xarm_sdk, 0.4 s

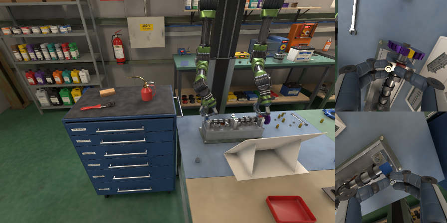R 485 -265 155, 0 -1 -100, -45 -89 1, 1, tips 0 -11 127, 12 6 130, -12 10 130. L 490 105 157, -2 1 -100, 97 23 -1, 11, tips 0 14 129, 12 -15 131, -12 -13 130. Base. Camera 1364 -581 802, -83 4 -56, 6 100 -2
right.set_servo_cartesian([485.2, -265.1, 155.3, 179.4, -0.1, -26.5])
right.set_gripper_position(10)
right.move_thumb(0.0, -10.5, 126.9)
right.move_index(11.5, 6.4, 129.5)
right.move_middle(-11.5, 9.7, 129.9)
left.set_servo_cartesian([490.3, 105.0, 156.9, -179.2, -0.6, 103.1])
left.set_gripper_position(71)
left.move_thumb(0.0, 13.8, 129.2)
left.move_index(11.5, -14.6, 131.4)
left.move_middle(-11.5, -13.0, 130.2)
base.move(0.0, 0.0, 0.0)

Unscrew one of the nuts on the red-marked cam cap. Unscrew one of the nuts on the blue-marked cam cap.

right.set_servo_cartesian([482.1, -265.0, 155.3, 180.1, 0.0, 28.6])
right.set_gripper_position(0)
right.move_thumb(0.0, -5.9, 124.1)
right.move_index(11.5, 1.1, 126.1)
right.move_middle(-11.5, 2.7, 126.8)
left.set_servo_cartesian([491.8, 104.1, 155.0, -180.1, 0.3, 88.3])
left.set_gripper_position(23)
left.move_thumb(0.0, 6.4, 129.2)
left.move_index(11.5, -15.0, 130.2)
left.move_middle(-11.5, -12.5, 130.3)
